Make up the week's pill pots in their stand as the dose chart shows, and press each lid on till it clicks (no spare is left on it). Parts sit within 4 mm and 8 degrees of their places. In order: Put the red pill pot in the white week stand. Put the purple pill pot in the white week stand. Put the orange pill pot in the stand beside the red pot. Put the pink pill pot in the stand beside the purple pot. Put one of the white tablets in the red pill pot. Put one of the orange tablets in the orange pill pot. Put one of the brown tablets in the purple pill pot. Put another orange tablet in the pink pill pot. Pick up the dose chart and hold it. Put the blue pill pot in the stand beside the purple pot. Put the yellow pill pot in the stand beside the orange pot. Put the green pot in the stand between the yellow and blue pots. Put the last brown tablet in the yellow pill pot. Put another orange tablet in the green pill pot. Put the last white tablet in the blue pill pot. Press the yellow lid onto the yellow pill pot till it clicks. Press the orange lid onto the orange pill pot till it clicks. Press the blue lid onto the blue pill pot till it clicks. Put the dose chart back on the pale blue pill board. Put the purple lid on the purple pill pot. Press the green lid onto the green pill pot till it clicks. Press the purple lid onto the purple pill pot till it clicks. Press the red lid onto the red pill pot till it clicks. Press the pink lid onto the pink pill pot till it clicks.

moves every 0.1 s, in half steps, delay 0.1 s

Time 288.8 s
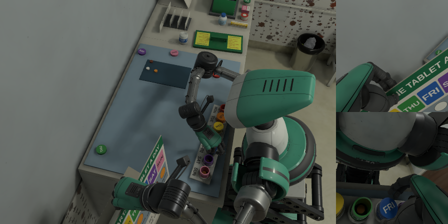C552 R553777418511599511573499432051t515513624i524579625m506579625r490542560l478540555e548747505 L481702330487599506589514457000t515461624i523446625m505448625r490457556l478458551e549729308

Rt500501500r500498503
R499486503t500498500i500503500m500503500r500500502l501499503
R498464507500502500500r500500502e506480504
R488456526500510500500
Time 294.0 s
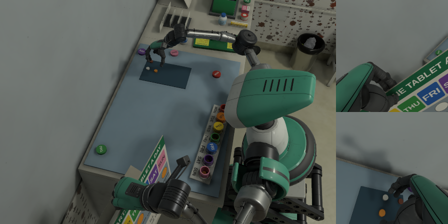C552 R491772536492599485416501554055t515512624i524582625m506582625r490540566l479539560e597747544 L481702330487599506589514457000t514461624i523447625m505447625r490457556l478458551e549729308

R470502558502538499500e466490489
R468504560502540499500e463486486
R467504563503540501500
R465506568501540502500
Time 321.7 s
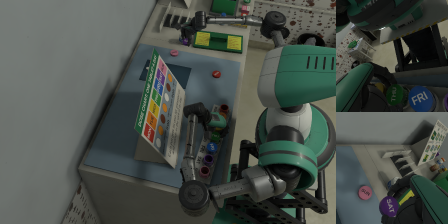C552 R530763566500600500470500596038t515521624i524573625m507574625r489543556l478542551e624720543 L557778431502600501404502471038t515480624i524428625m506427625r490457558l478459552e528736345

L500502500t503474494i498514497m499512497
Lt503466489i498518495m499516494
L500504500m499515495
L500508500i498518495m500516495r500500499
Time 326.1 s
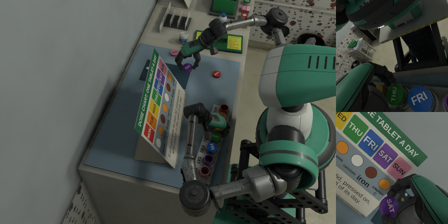C552 R528744499500600500400500502038t515521624i524573625m507574625r489543556l478542551e622715543 L557778431502600501404502471050t515486624i524421625m506421625r490460566l478461559e528736345

R497482422498462501500t501511498i499495499m500495499
R498484418498462501500t501513498m500494499
R497488416498466501500t501514497i499494499e457474488
R498500424500472500500t501513498e459476487
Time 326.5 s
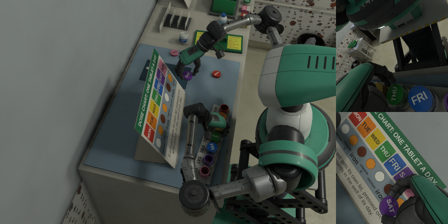C552 R527740481500600500404500471038t515521624i523573625m507574625r489543556l478542551e614712541 L557778431501600501404502471050t515486624i524421625m506421625r490460566l478461559e528736345

R499506439500480500500t501514497i499493499m500493498e464488490
R500506466498490501500t501512497i499494499
R500502489498496501500t500510498i499495499m500495498
Rm500495499
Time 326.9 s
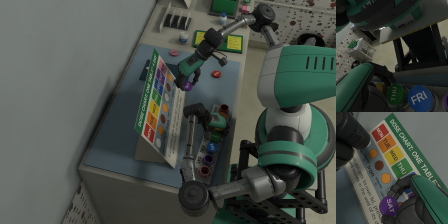C552 R527740469500600500410500456038t515521624i523574625m507574625r489543556l478542551e606709539 L557778431502600501404502471050t515486624i524421625m506421625r490460566l478461559e528736345

L500500500
hold
Re494514502
Re488526502 Le501500502
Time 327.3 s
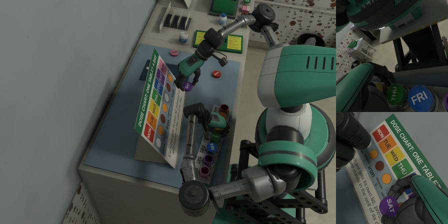C552 R527740469500600500410500456038t515521624i523574625m507574625r489543556l478542551e606709539 L557778431502600501404502471050t515486624i524421625m506421625r490460566l478461559e528736345

R500498500e485534501
Re485534501
Re482534498
Re485538499
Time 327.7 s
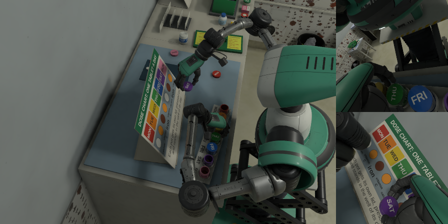C552 R527740469500600500410500456038t515521624i523574625m507574625r489543556l478542551e604715540 L557778431502600501404502471050t515486624i524421625m506421625r490460566l478461559e528737345

Re484536497
Re481538494
Re483538495
hold
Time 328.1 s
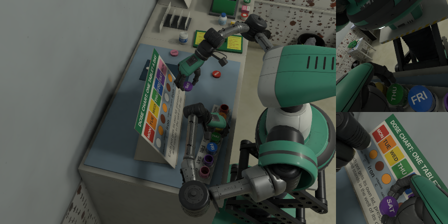C552 R527740469500600500410500456038t515521624i523574625m507574625r489543556l478542551e600723539 L557778431502600501404502471050t515486624i524421625m506421625r490460566l478461559e528736345

hold
R502500495500498500500 L502494499
R509510473500488500500 L499474498
R518520449503474501500 L494454494
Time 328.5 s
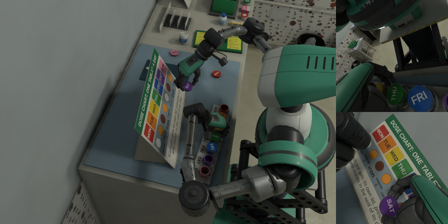C552 R527740468500600500410500456038t515521624i523574625m507574625r489543556l478542551e599726539 L557778431502600501404502471050t515486624i524421625m506421625r490460566l478461559e528736345

R520524439503466501500 L470450470e504474475
R521524441501462502500 L444460446e512476451
R521522446500462500500 L427472429498498501500e519484440
R518520451500462500500 L423480422e523490441
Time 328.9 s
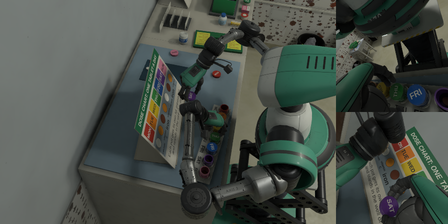C552 R530744459499600501420500440038t515521624i523574625m507574625r489543556l478542551e594728537 L553769427501600501404502471050t515486624i524421625m506421625r490460566l478461559e529732339

R515518454501462502500 L420482421e525490446
R514516457501462502500 L420484421e523488453
R515518458501462502500 L420486421
R515518458501462502500 L419486419496502501500
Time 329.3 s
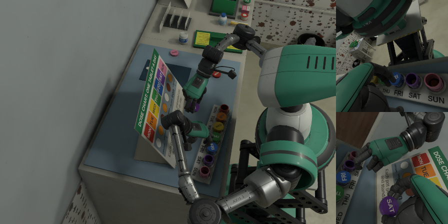C552 R534749447498600502443500418038t515521624i523574625m507574625r489543556l478542551e589731534 L535765409501600501405502470050t515486624i524421625m506421625r490460566l478461559e534730327

R515516460501462502500 L417486419
R515516460500462500500 L420488421
R513516461499462503500 L424492426e510490486
R513514461499462503500 L430498432e505490492
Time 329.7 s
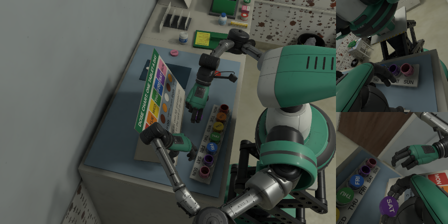C552 R537753439496600502468500405038t515521624i523574625m507574625r489543556l478542551e583734529 L518762392501600500404501471050t515486624i524421625m506421625r490460566l478461559e537729321

R514516463499462503500t501511498m500494498 L443506444
R515518460501462502500t501510499 L456512456
R515516460501462502500 L474510475
R515514460499462503500m500495499 L490504491
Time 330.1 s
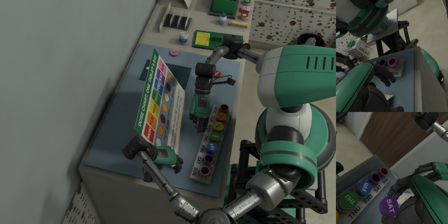C552 R539756431494600500492500400038t515521624i523574625m507574625r489543556l478542551e576738524 L506762381501600500404501471050t515486624i524421625m506421625r490460566l478461559e538728320

R515516458499462503500i500496500
R517518458498462501500t500512498i500495500
R516518456498462501500t500514497i499494499m500493498
R517520453499462503500i499493499
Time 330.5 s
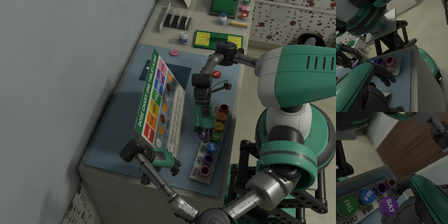C552 R543760421493600498524500403038t515521625i524574625m507574625r489543556l478542551e570741516 L504763379501600500404501471050t515486624i524421625m506421625r490460566l478461559e538728320

R519522448499462503500t501512497i499494499m500494498
R518522444499464503500
R518522444501468502500
R518520451499474503500t501514498m500493499
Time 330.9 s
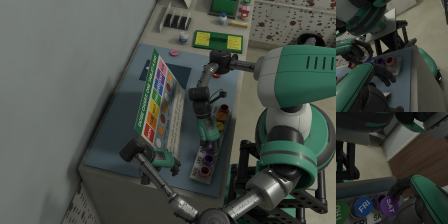C552 R546765411493600496550500413038t515521624i523573625m507574625r489543556l478542551e563744505 L504763379501600499404500471050t515486624i524421625m506421625r490460566l478461559e538728320

R512512470498484501500t501514497i499493498m500493498
Ri499493499
Rt500510498i499495499m500495498
Rm500495499
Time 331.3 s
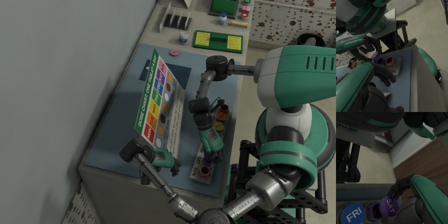C552 R549768404493600494560500420038t515521624i523573625m506574625r489543556l478542551e560745498 L504763379501600500404500471050t515486624i524421625m506421625r490460566l478461559e538728320

R500500500
R504508505501500502500
R506518511499500504500e508502516
R507522514
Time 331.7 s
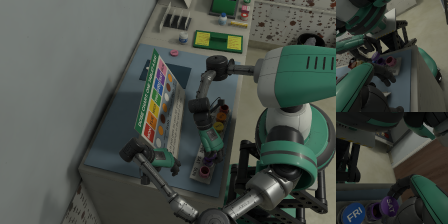C552 R549768404493600494560500420038t515521624i523573625m506574625r489543556l478542551e561746499 L504763379501600500404500471050t515486624i524421625m506421625r490460566l478461559e538728320

R507520514499500503500
R505520509499500503500
R501518502
R500512500
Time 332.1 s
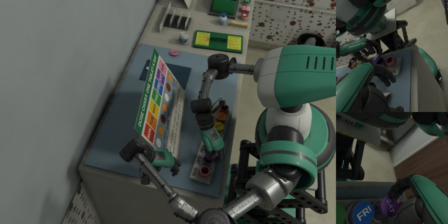C552 R550772407490599494560501420038t515521624i523573625m506574625r489543556l478542551e563747502 L504763379501600500404500471050t515486624i524421625m506421625r490460566l478461559e538728320

R500508500
R497504499
R497502497
R494500496
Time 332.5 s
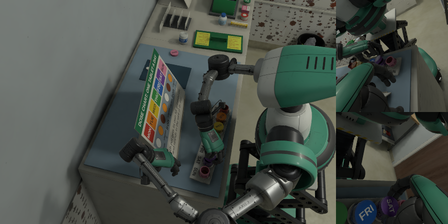C552 R550775406490599494560501420038t515521624i523573625m506574625r489543556l478542551e563748503 L504763379501600500404500471050t515486624i524421625m506421625r490460566l478461559e538728320

R494500496
R497500497
R499500496
R499502496501500497500
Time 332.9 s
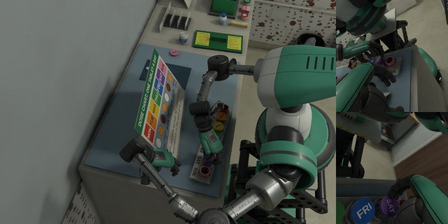C552 R549775406490599494560501420038t515521624i523573625m506574625r489543556l478542551e563748502 L504763379501600500404500471050t515486624i524421625m506421625r490460566l478461559e538728320

R497502499504500494500
R497502499509500490500
R497502497512500485500
R497502497513500483500
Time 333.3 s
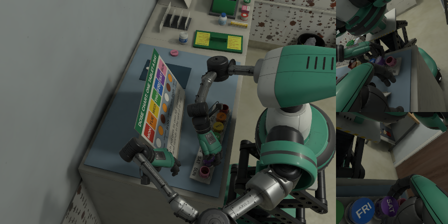C552 R548776405494600497560501420038t515521624i523573625m506574625r489543556l478542551e562748499 L504763379501600500404500471050t515486624i524421625m506421625r490460566l478461559e538728320

R495504498513500483500
R497504497513500484500
R499504496512500485500
R499502498507500491500
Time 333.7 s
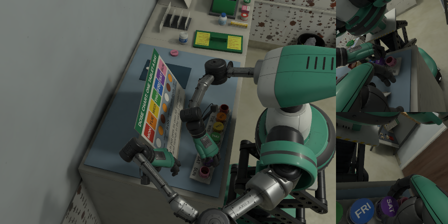C552 R548777405505600505560501420038t515521624i523573625m506574625r489543556l478542551e559747494 L504763379501600500404500471050t515486624i524421625m506421625r490460566l478461559e538728320

R500500500
hold
hold
hold
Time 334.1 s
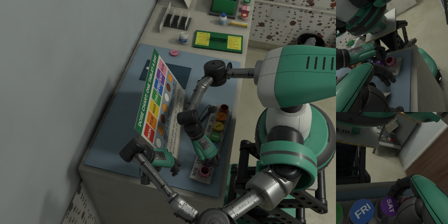C552 R548777405511599509560501420038t515521624i523573625m506574625r489543556l478542551e558747492 L504763379501600500404500471050t515486624i524421625m506421625r490460566l478461559e538728320

hold
R500502500
hold
R500500500
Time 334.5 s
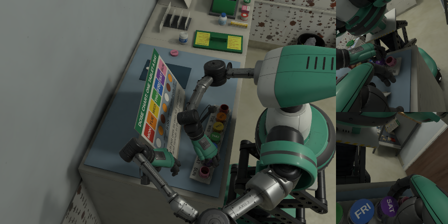C552 R548777405510599509560501420038t515521624i523573625m506574625r489543556l478542551e558747492 L504763379501600500404500471050t515486624i524421625m506421625r490460566l478461559e538728320

hold
hold
R500500500t502516497i499492499m500492498r500500501
R500502500t502524494i499489498m500488497
R500506500i499488498
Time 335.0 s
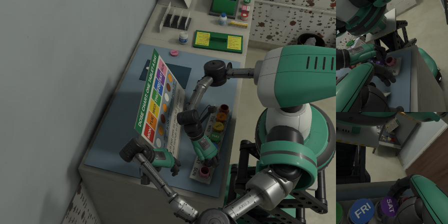C552 R548777405510599509560501420038t515521624i523573625m506574625r490543556l478542551e558747492 L504763379501600500404500471050t515486624i524421625m506421625r490460566l478461559e538728320

R500508500t502524493m500488496r500500499
R500510500t502526493i498487497m499487496
R500514500t502529491i498485496m499486495
R501516502t503532489i498484496m499484495
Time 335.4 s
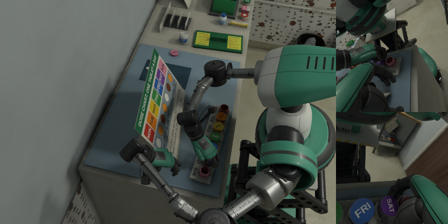C552 R548778405510599509560501420036t516522624i523573625m506573624r490543556l478542551e558747492 L504763379501600500404500471050t515486624i524421625m506421625r490460566l478461559e538728320

R501518502t503534488i498484496m500484495
R500518500i498484496
R500516500
R501506502
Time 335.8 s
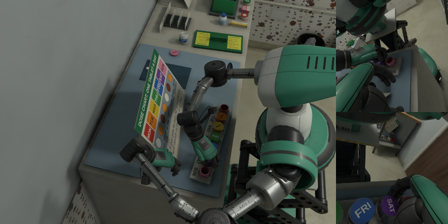C552 R548779405510599509560501420036t516522624i524572625m506573624r490543556l478542551e558748492 L504763379500600500404500471050t515486624i524421625m506421625r490460566l478461559e538728320

R501498502t502525493i499488498m500489498
R501496502t501509498i500496499m500496499
R500496500t500499500i499500500m500500499
Rt500499500i499501500m500501500
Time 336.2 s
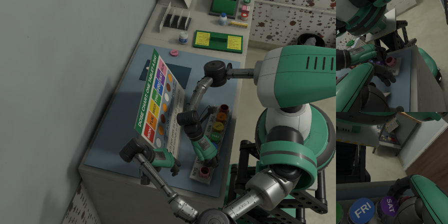C552 R548778405510599509560501420037t516522624i524573625m506573625r490543556l478542551e558747492 L504763379501600500404500471050t515486624i524421625m506421625r490460566l478461559e538728320

Rt500499500i500502500m500501500
Rt500499500i500502500m500502500
Rt500494500i500505500m500505500r500499501l500499501
Ri500505500m500506500r500497503l500500503
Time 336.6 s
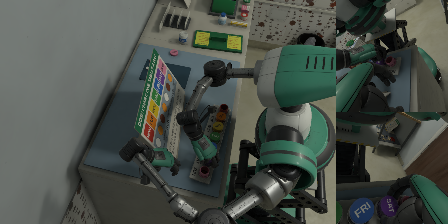C552 R548778405510599509560501420042t516519624i524575625m506575624r490543556l478542551e558747492 L504763379501600500404500471050t515486624i524421625m506421625r490460566l478461559e538728320

Ri500503500m500503501r500498506l500499504
Rt499499500m500500501
Rl501497504
R501496502t500498500i500502500m500502500r500500502l501498503
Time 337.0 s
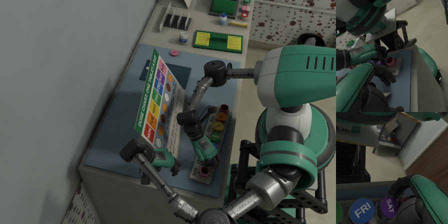C552 R548778405510599509560501420052t515514624i524579625m506580625r490540561l478541555e558747492 L504763379501600500404500471050t515486624i524421625m506421625r490460566l478461559e538728320

R501476502t500498500r500500502l501499503e497482503
R502456510500502500500r500500502
R507456542500510500500r500500502
R514472578500518500500r500500502l500500501
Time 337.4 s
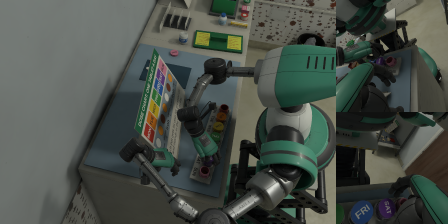C552 R548772407510599509559501420055t515512624i524581625m506582625r490540564l479539559e558744492 L504763379501600500404500471050t515486624i524421625m506421625r490460566l478461559e538728320

R518486602499524503500
R519496610499528503500
R520502612498532501500e587498611
R520502612500534500500
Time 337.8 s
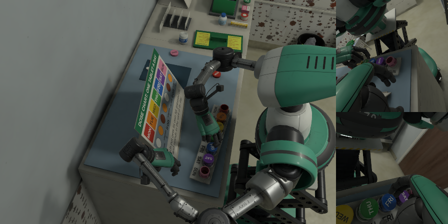C552 R551769425510599506546501411055t515512624i524581625m506582625r490540566l478539560e568745512 L504763379501600500404500471050t515486624i524421625m506421625r490460566l478461559e538728320

R520502612501536502500
R520504612499536503500
R521504610499538503500
R519502606501538502500
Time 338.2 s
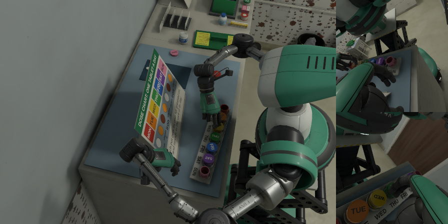C552 R555770448509600502522501402055t515512624i524581625m506582625r490540566l478539560e592743533 L504763379501600500404501471050t515486624i524421625m506421625r490460566l478461559e538728320

R518502602501538502500
R517502600501538502500
R518502602501540504500
R518502602501540504500
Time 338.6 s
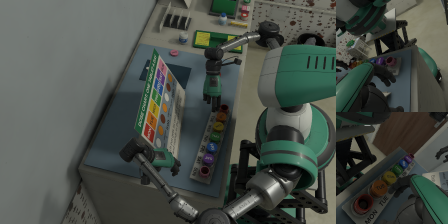C552 R559770473507600499490500401055t515512624i524581625m506582625r490540566l478539560e621733543 L504763379501600500404501471050t515486624i524421625m506421625r490460566l478461559e538728320

R519502604501538504500
R518502606503538501500e602436476
R519502610503538501500e586448468
R519502610501536504500e575458466
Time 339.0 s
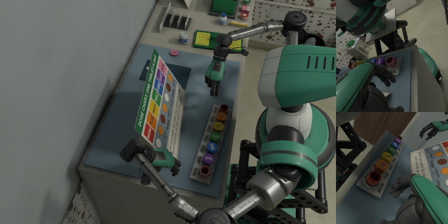C552 R563771495504600499462500408055t515512624i524581625m506582625r490540566l478539560e645717540 L504763379501600500404501471050t515486624i524421625m506421625r490460566l478461559e538728320

R520502612503534503500
R519504610503532503500
R518508602503528501500
R515512593503522501500
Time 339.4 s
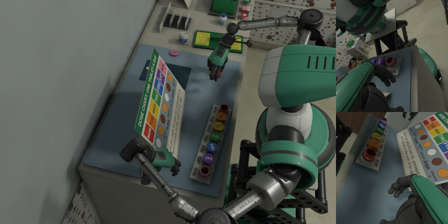C552 R567772519501600499440500420055t515512624i524581625m506582625r490540566l478539560e659710533 L504763379501600500404500471050t515486624i524421625m506421625r490460566l478461559e538727320

R512520574503516501500
R509524554502512499500
R506516528
R503506509
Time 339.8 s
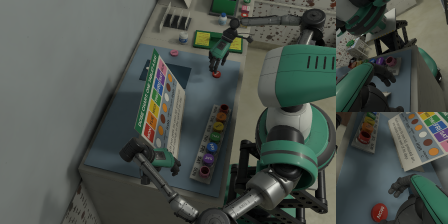C552 R569776533501600500432500427055t515512624i524581625m506582625r490540566l478539560e661709532 L504763379501600500404500471050t515486624i524421625m506421625r490460566l478461559e538728320

R500500500
hold
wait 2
R499516498
R497532499499500503500
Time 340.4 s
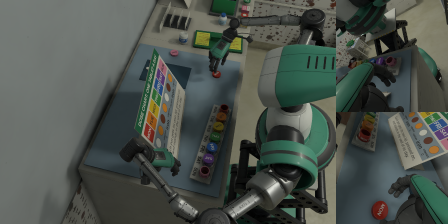C552 R569776533501600500432501427055t515512624i524581625m506582625r490540566l478539560e661709532 L504763379501600500404500471050t515486624i524421625m506421625r490460566l478461559e538728320

R498540501
R500538500
R500532500
R500524500t500503500i500497500m500497500
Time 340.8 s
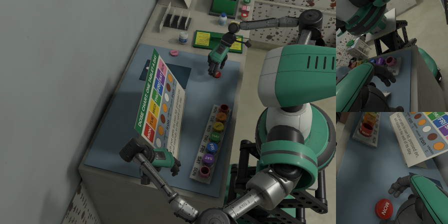C552 R569784533500600500432500427055t515512624i524581625m506582625r490540566l478539560e659710533 L504763379501600500404500471050t515486624i524421625m506421625r490460566l478461559e538728320

R500516500t500509500i500495500m500492500
Rt500510500i500495500m500490500
R500502500t500504500i500495500m500495500
Rt500499500i500495500m500499500
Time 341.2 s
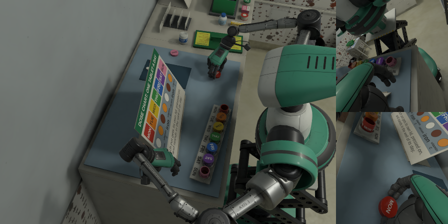C552 R569787533500600500432500427042t515519625i524577625m506575625r490540566l478539560e658711534 L504763379501600500404500471050t515486624i524421625m506421625r490460566l478461559e538728320

Rt500501500i500499500m500499500
Rt501508499i500499500m500496499r500500499l500500499
Rt501514497i499497499m500494498r500500497l501500497
Rt501512498i499495499
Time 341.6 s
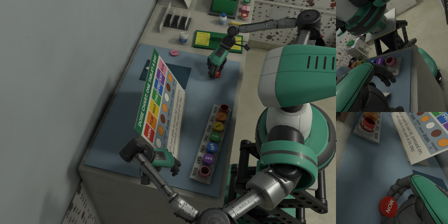C552 R569787533500600500432500427040t515519625i524574625m506574625r490540566l478539559e658711534 L504763379501600500404500471050t515486624i524421625m506421625r490460566l478461559e538728320

Rt500508499m500495499r500500497l501501497
Rr500500497l501501497
Ri500496500
Rr500500497l500500498
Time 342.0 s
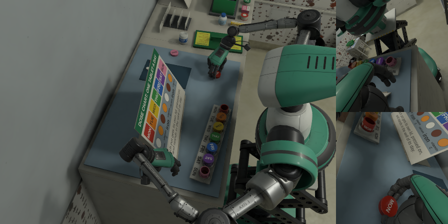C552 R569787533500600500432500427039t515520624i523574625m506573625r490540562l479540555e658711534 L504763379501600500404500471050t515486624i524421625m506421625r490460566l478461559e538728320

R502494499
R502474499500498500500m500496499r500501497l500500498
R499448498499494498500
R499426485497482497500
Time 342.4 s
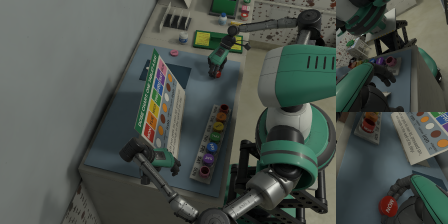C552 R569785533500600500432500426038t515520624i524574626m506573625r490540559l479540553e659710533 L504763379501600500404500471050t515486624i524421625m506421625r490460566l478461559e538728320

R500422470496470495500r500501499l500501499
R500448449495464493500t500509498i499496499m500495499
R500478430495462491500t500511498r500501499l500501499
R502496423495460491500i499495499m500494498r499501499l500501499
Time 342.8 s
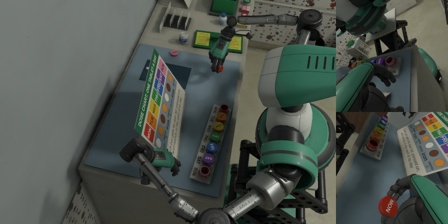C552 R569772527503600498447500415038t515520624i524574626m506573625r490541557l478541552e658711534 L504763379501600500404500471050t515486624i524421625m506421625r490460566l478461559e538727320

R504500424497460491500t500507499i500497500m500496499r499501499
R506500428497460491500t500508499r500501499
R506500430497462491500
R507500431497462492500i500496499r500501500
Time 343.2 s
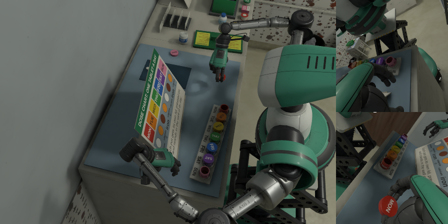C552 R570771513509600497470500405038t515520624i524574626m506573625r490542556l478542551e650715538 L504763379501600499404500471050t515486624i524421625m506421625r490460566l478461559e538728320

R507498431497460492500
R507498431499460492500t500507499i499497499
R504496430501462491500
R504492428501462491500
